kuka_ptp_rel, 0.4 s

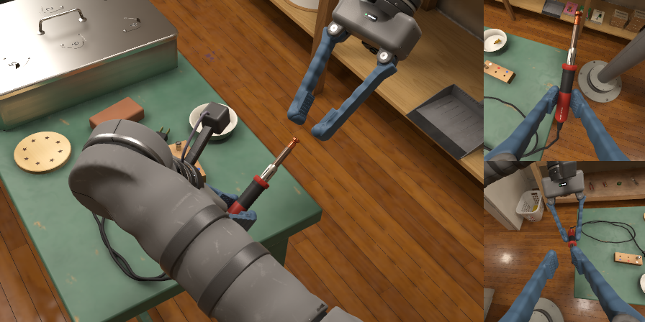R joints 133 17 -136 109 144 -9 167, 544 78 1102, 31 67 -67, 90 -43 -2, 24. L joints 75 31 -63 59 -115 124 48, 608 168 992, -27 -56 -78, -88 47 -3, 18. Camera 451 641 1627, 21 -65 -73, -94 -34 4

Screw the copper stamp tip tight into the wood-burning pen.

R: PTP_REL {A1 2.68, A2 3.58, A3 0.18, A4 2.39, A5 1.14, A6 -2.70, A7 -0.13}
L: PTP_REL {A1 5.27, A2 -10.57, A3 -8.63, A4 -4.14, A5 -11.52, A6 -5.94, A7 1.02}
L: GRIP(0.4)
